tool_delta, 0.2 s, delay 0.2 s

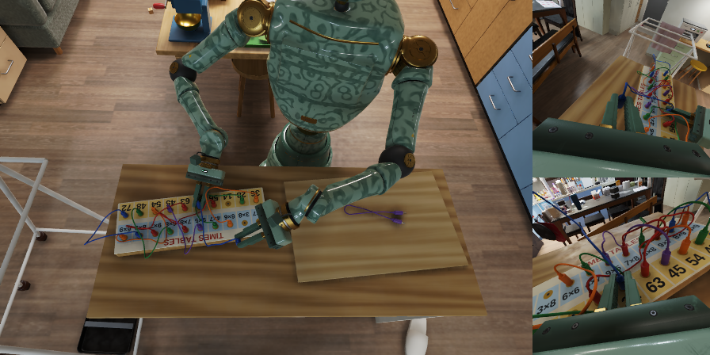R -175 912 371, -21 43 -88, -97 0 23, 13. L -30 769 217, -82 50 -29, -33 1 95, 13. Base. Camera 1849, 4 89 46, 100 -4 0

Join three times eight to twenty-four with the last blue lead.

R492500505500497500487 L500499502500500500487 B500500500
